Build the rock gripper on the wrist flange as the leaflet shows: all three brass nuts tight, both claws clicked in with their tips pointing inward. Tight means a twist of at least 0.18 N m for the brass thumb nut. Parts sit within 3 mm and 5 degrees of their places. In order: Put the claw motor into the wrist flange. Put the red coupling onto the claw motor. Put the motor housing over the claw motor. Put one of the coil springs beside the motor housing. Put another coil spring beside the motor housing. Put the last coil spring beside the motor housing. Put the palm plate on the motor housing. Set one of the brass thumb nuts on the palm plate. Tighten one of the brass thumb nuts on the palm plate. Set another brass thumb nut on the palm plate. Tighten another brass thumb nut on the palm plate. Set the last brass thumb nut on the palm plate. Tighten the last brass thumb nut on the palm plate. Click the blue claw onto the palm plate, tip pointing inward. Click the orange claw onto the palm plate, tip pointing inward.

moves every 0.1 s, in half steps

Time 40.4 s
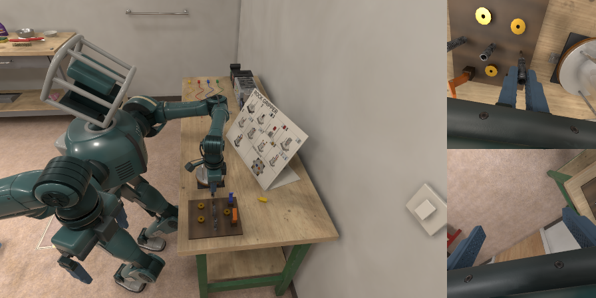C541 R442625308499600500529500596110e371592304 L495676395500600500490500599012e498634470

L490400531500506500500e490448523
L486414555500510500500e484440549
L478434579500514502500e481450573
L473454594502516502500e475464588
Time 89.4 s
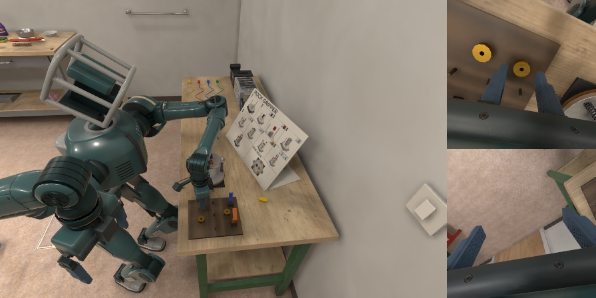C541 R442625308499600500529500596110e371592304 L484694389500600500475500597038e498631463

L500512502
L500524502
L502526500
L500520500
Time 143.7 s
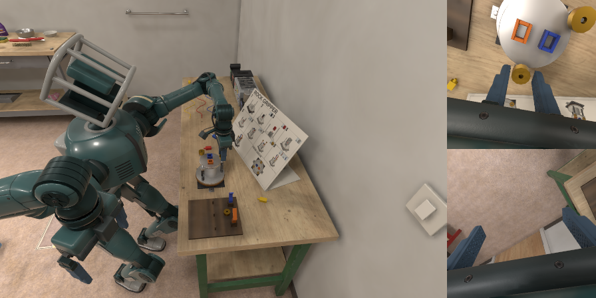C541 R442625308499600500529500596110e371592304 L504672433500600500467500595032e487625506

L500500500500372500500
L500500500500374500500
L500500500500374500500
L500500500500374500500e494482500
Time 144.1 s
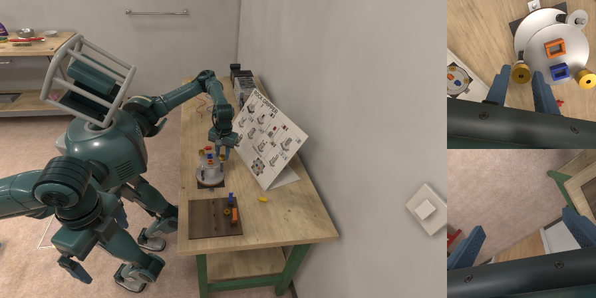C541 R442625308499600500529500596110e371592304 L504672433500600500405500533032e486623506

L500500500500374500500
L500498500500376500500
L500500500500376500500e494484498
L500500500502374500500
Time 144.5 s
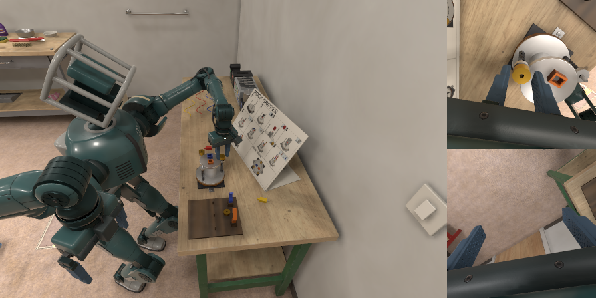C541 R442625308499600500529500596110e371592304 L504672433500600500415500447032e485619506

L500500500502374500500
L502500500500376500500e494482498
L500500500500374500500
L500500500500376500500
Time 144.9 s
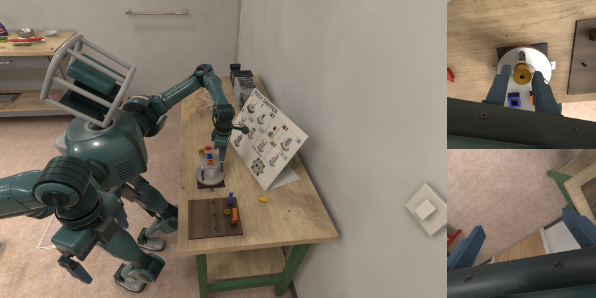C541 R442625308499600500529500596110e371592304 L504672433500600500489500401032e483615505

L500500500502374500500e492480495
L500500500502374500500
L500498500500374500500
L500500500500392500482
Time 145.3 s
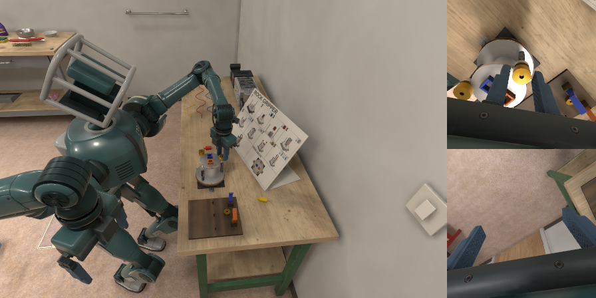C541 R442625308499600500529500596110e371592304 L504672433500600500571500430032e482612505

L500500500500474500500e496492498
L500500500500566500500
L500500500500614500500
L500500500500626500500
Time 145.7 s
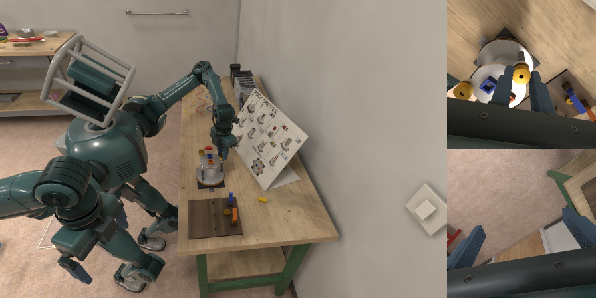C541 R442625308499600500529500596110e371592304 L504672433500600500553500415024e482613505

L500500500500626500500e508516501
L500500500500626500500
L500500500500626500500
L498500500498626500500e504514504
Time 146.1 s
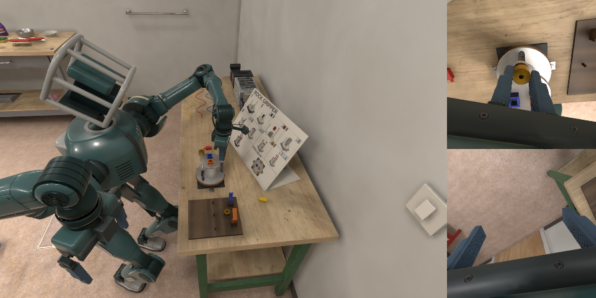C541 R442625308499600500529500596110e371592304 L504673433500600500467500406023e484617505

L498500502498624500500
L500500502500624500500
L500500502500626500500
L500500502500626500500e506516498
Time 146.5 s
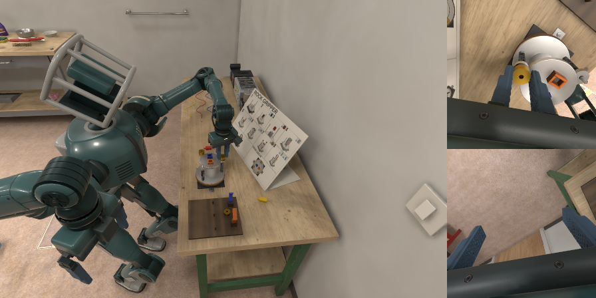C541 R442625308499600500529500596110e371592304 L504673433500600500406500467023e485620506

L500500502500626500500
L500500502500628500500
L500500502500624500500e504512500
L500500502500624500500
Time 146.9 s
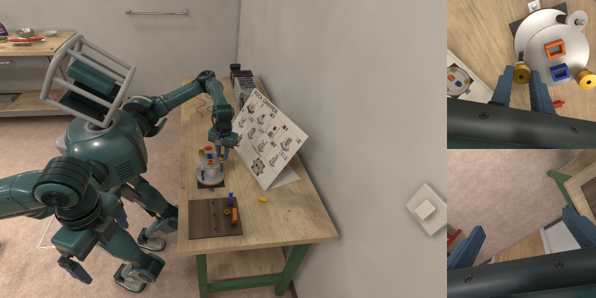C541 R442625308499600500529500596110e371592304 L504673433500600500416500553023e486623506

L500500502500624500500
L500498502500626500500e502508500
L502498502500624500500
L502498500500626500500
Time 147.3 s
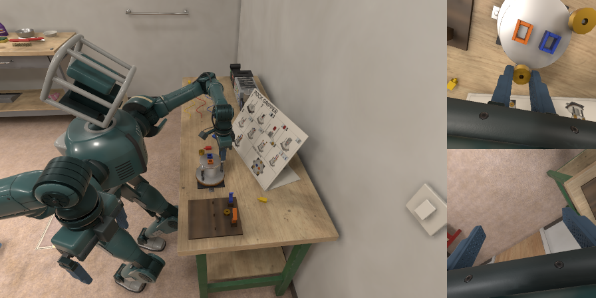C541 R442625308499600500529500596110e371592304 L504673433500600500488500599023e487625506

L502498500500626500500
L502498500500626500500e504510496
L500498500500624500500
L500498500500616500500
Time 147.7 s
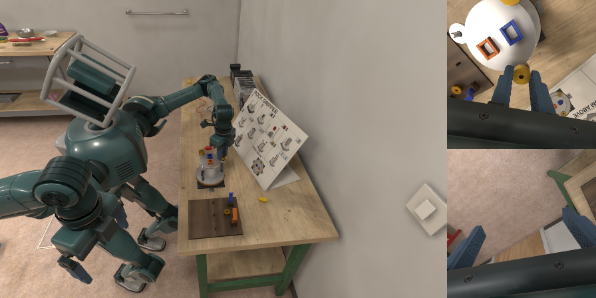C541 R442625308499600500529500596110e371592304 L504673433500600500570500571023e488628506

L500498500500576500500
L500498500500532500500
hold
hold
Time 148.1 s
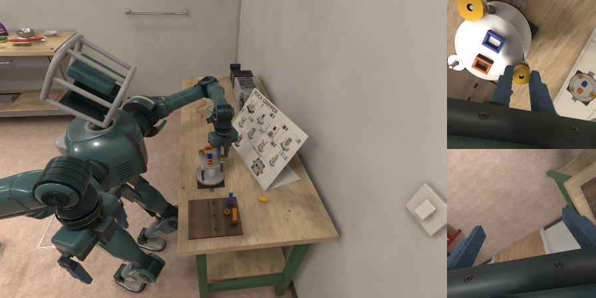C541 R442625308499600500529500596110e371592304 L504673433500600500590500543023e488630505

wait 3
L500496500
hold
hold
L500496500500450500510e496484500
L500496500500400500509
L500496500500376500500
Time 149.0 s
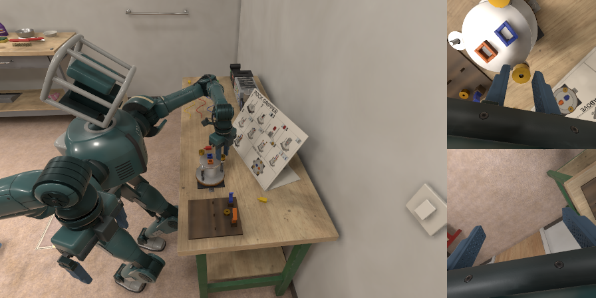C541 R442625308500600500529500596110e371592304 L504672433500600500563500578032e487628506

L500502500500374500500
L500502500500374500500e496486500
L500500500500376500500
L500500500500374500500
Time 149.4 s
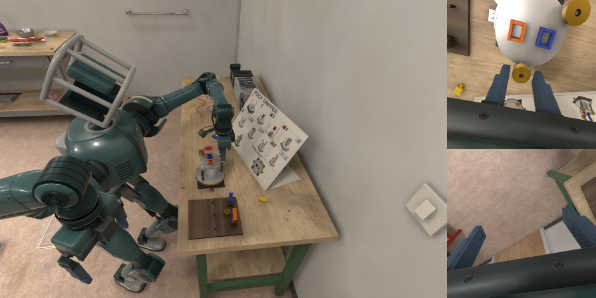C541 R442625308499600500529500596110e371592304 L504672433500600500478500598032e487625506

L500500500500374502500e496486500
L500500500500374500500
L500500500500376500500
L500500500500374500500e494484500
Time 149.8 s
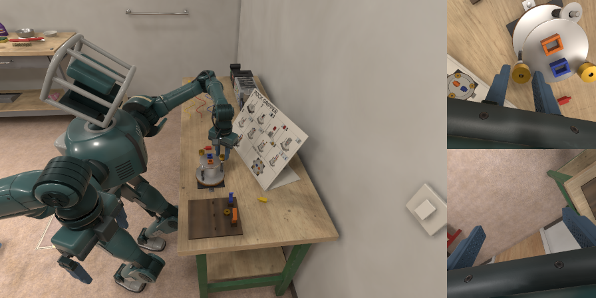C541 R442625308499600500529500596110e371592304 L504672433500600500410500544032e486623506

L500500500500374500500
L500500500500374500500
L500500500500374500500
L500498500500374500500e494482498
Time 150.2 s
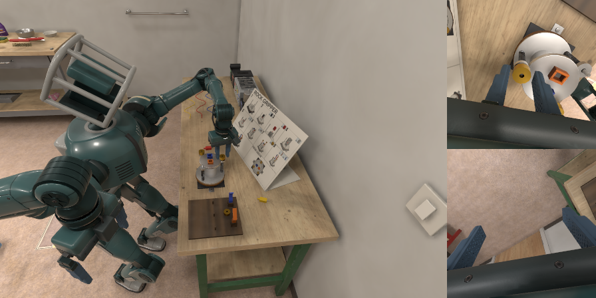C541 R442625308499600500529500596110e371592304 L504672433500600500410500456032e485620506

L500500500502376500500
L500500500502376500500
L500500500500376500500e492480497
L500500500500374500500
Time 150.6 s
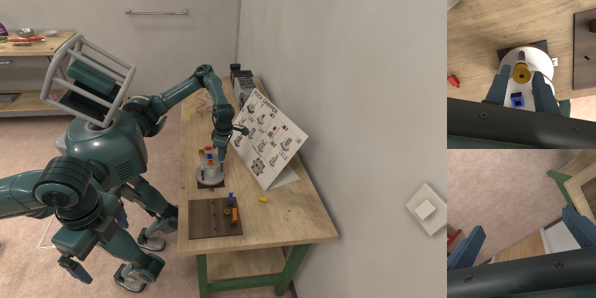C541 R442625308499600500529500596110e371592304 L504672433500600500478500402032e484616505

L500500500500374500500
L500500500500374500500
L500498500500376500500e490476495
L500500500502376500500
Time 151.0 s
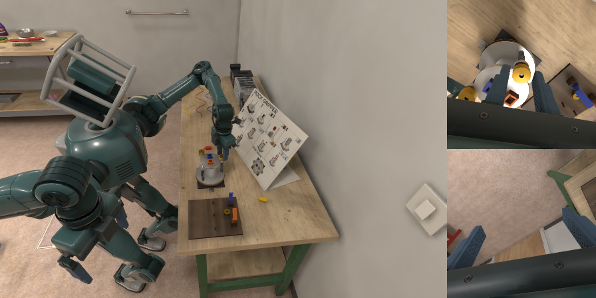C541 R442625308499600500529500596110e371592304 L504672433500600500563500422032e482612505

L500500500502390500482
L500500500500474500500
L500500500500566500500
L500500500500616500500e508518505
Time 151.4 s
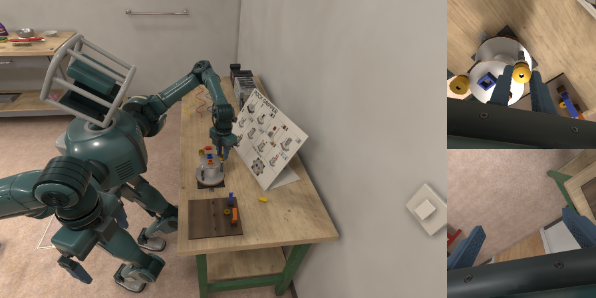C541 R442625308499600500529500596110e371592304 L504672433500600500562500422025e482612504

L500500500500624500500
L500500500500624500500
L500500500500626500500e506518504
L500500500500628500500
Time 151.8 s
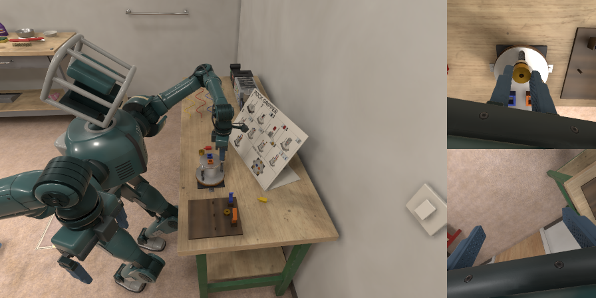C541 R442625308500600500529500596110e371592304 L504672433500600500478500402025e484615505

L500500500500626502500
L500500500500626502500e506514502
L500500500498626500500
L500500500498624500500
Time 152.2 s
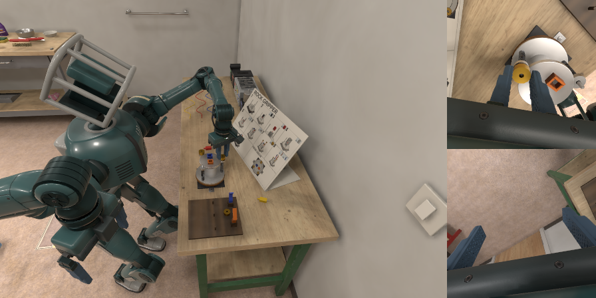C541 R442625308499600500529500596110e371592304 L504672433501600500410501456025e485619505

L500500500498626502500e504514502
L500500500500626502500
L500500500500626500500
L500500500500626500500
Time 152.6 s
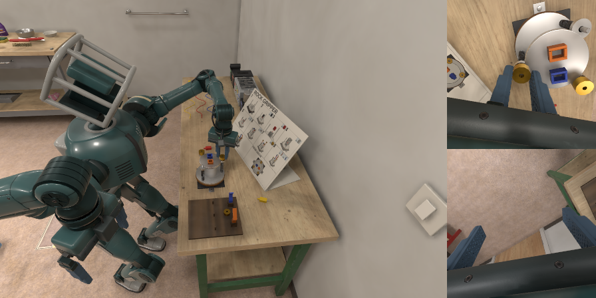C541 R442625308499600500529500596110e371592304 L504672433500600500410500543025e486622506

L500500500500628500500e504512500
L500500500500626500500
L500500500500624500500
L500500500500624502500e504512500
